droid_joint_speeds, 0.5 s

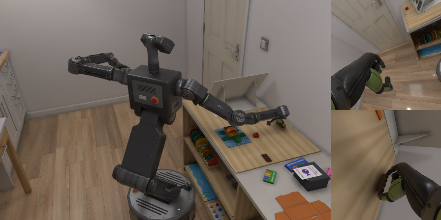R joints 19 53 20 46 78 -65 -112, 456 -688 37, 39 -39 -83, 69 72 -1, 38, tips 14 10 125, 15 83 125, 6 44 66, -10 40 58, -21 40 53. L joints 62 125 -67 129 116 -45 -24, 279 422 232, 1 1 -100, -92 39 -1, 18, tips 17 -24 106, 17 -70 108, 7 -44 74, -10 -40 66, -21 -39 59. Torso joints 390. Base. Camera -1232 -800 1118, 73 43 -52, 48 -87 -5

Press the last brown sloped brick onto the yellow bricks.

[-0.45, -0.06, 0.28, 1.20, -1.04, 0.06, 1.95, 0.75, 0.000, 0.000, 0.000, 0.000, 0.000, 0.000, 0.000, 0.002, -0.004, -0.001, 0.001, -0.002, -0.001, 0.003, -0.005, 0.00, 0.00, 0.00, 0.00, 0.00, 0.00, 0.00, 0.81, 0.000, 0.000, 0.000, 0.000, 0.000, 0.000, 0.000, 0.000, 0.000, 0.000, 0.000, 0.000, 0.000, 0.000, 0.000, 0.001, 0.000, 0.000, 0.000]
